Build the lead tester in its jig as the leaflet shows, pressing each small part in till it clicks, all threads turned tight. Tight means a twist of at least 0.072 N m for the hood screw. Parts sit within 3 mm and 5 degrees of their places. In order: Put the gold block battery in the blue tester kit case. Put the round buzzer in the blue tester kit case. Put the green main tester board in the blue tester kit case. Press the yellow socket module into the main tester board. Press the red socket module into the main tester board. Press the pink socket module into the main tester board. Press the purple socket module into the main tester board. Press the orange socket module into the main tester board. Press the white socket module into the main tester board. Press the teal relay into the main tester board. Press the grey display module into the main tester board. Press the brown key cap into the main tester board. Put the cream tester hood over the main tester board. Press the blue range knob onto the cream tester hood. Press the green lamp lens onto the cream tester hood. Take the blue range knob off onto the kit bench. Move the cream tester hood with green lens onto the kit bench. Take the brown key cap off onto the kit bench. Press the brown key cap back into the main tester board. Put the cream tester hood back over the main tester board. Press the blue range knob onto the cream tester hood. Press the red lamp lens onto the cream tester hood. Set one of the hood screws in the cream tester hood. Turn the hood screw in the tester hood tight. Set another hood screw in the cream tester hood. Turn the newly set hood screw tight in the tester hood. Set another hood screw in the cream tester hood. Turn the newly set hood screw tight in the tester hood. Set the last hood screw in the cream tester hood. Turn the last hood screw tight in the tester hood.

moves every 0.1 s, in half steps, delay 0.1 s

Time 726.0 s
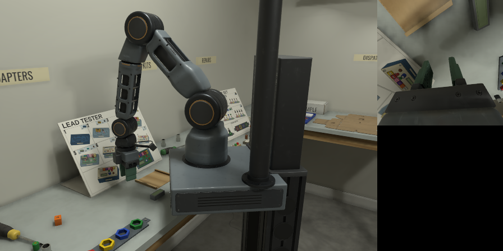C516 R438620483500600500556500417038e465489478

R418500417500514502500
R418500417500512502500
R418500415498512500500
R418502415498512500500
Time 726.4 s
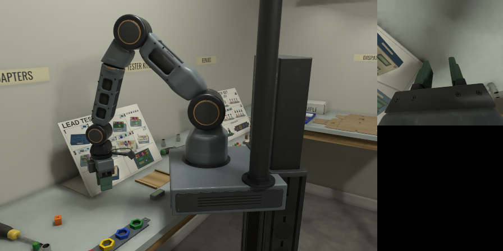C516 R421619465500600500548500412038e459493466

R418502417498512502500
R420502420500512502500
R428506426500508500500
R437512435498504500500
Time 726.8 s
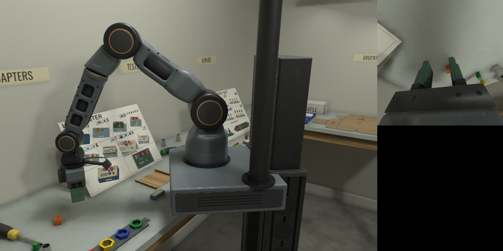C516 R405620449500600501542501409038e453500456

R454518452
R470522470
R487516487
hold
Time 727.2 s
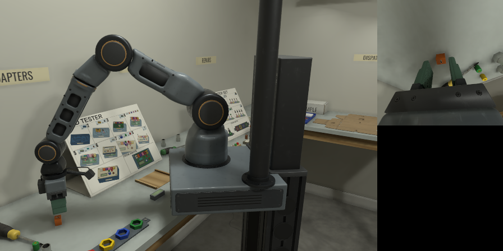C516 R399624444500600500542500409038e449506452

hold
hold
hold
R500522502500502500500
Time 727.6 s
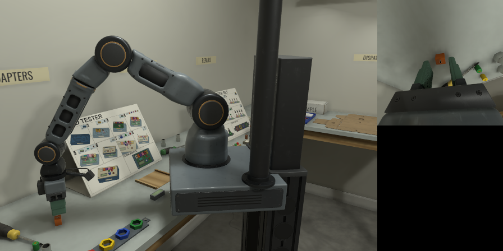C516 R399624444500600500542500409038e449506453

R502542502502504500500
R502546502502504500500
R500534500500502500500
R500518500500502500500
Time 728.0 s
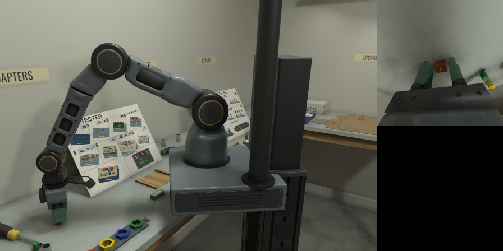C516 R400632444500600500540500408038e446512452

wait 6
R500500500500500500462
hold
hold
hold
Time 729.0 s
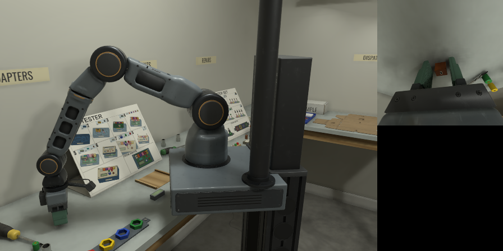C516 R399633444500600501539501408037e446513452

hold
hold
hold
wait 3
R502470504
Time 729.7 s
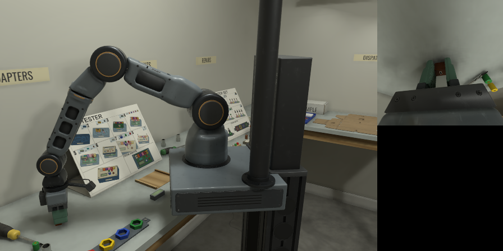C516 R399633444500600501539501408023e446513452

R505438510500502500500
R519424536500512500500
R533432563500526500500
R544448582500544500500
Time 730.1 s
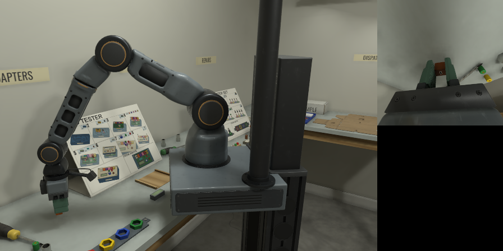C516 R402621449499600501534501406023e452501457

R549466588500556498500
R551478592500562498500
R551484594500564500500
R551484594500566500500
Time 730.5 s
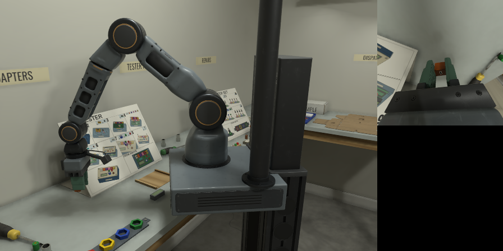C516 R413614468500600500493500400023e460492468

R551484594500566498500
R551486594500564498500
R551486594500564500500
R551484594502564500500
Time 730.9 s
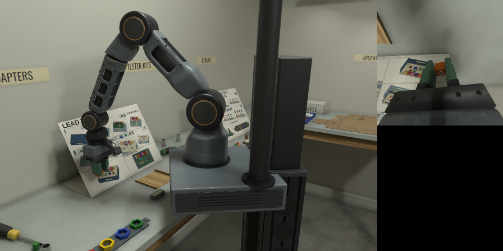C516 R425610490500600499443499418023e467488478

R551484594502564498500
R551486594500564498500
R551486596500564500500
R551484596500564500500
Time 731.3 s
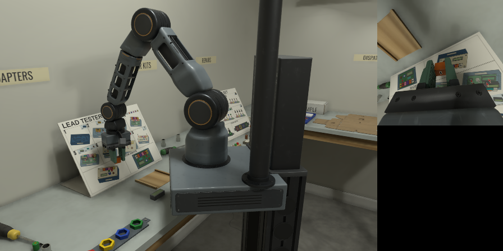C516 R435607507500600499414500449023e474485488

R551484592500562498500
R546486584502552498500
R540488575502538500500
R531490561502522500500
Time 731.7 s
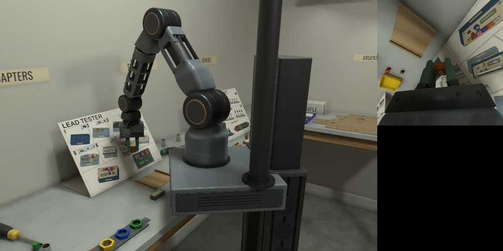C516 R445604526500600500401500488023e481484495

R523494544500510498500
R510496523
hold
R500500500
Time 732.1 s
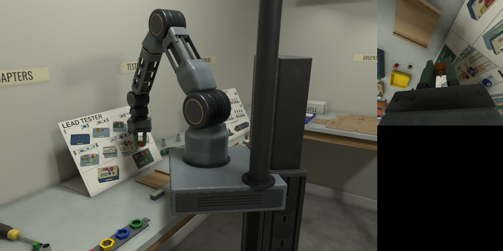C516 R449603534500600499400500495023e483485498

hold
hold
R500500500 B495500502
B486500506
B475500510
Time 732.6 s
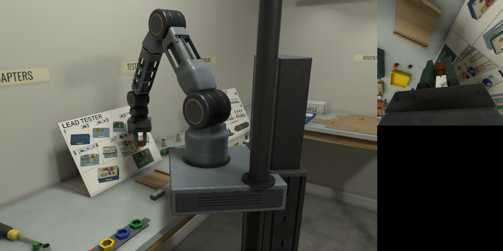C516 R450603534501600500400501494023e485485498

B466500514
B457499518
B450499522
B443499523
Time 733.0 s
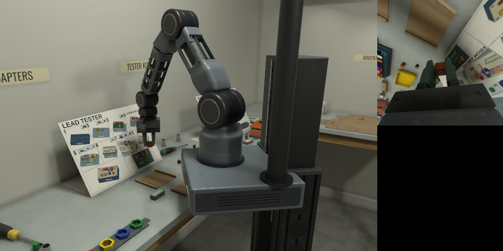C516 R463603531501600500401501490023e501485497

B437499524
B433498527
B431498528
B431498526
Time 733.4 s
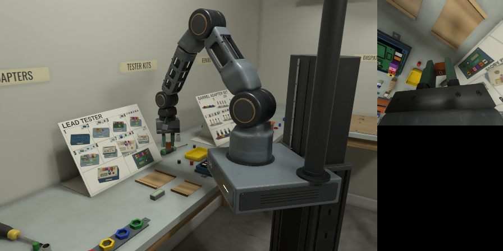C516 R488603529500600500402500481023e526485498

B432498525
B434498526
B438499524
B443499521
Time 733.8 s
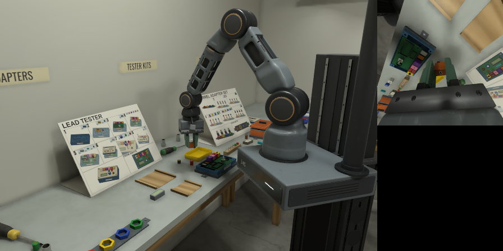C516 R509603529500600500403500474023e552485501

B450499520
B457499518
B466499513
B476500508
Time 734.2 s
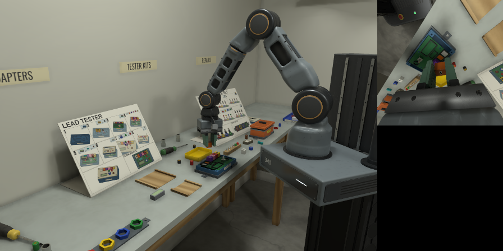C516 R526603530500600500405500469023e569485504

B486500504
hold
hold
hold
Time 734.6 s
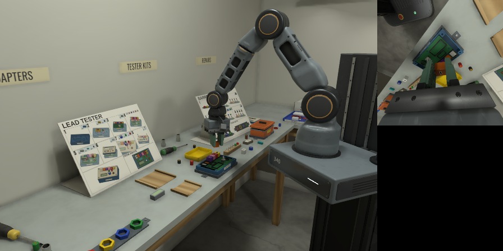C516 R530603531500600500405500468023e572485505

hold
hold
R492508505500514500500
R485516513500532500500
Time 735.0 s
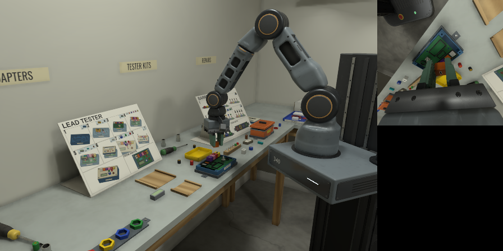C516 R530603531500600500405500469023e571485506

R481522517500546500500
R481522517500556500500
R481522517502560500500
R481522519502560500500
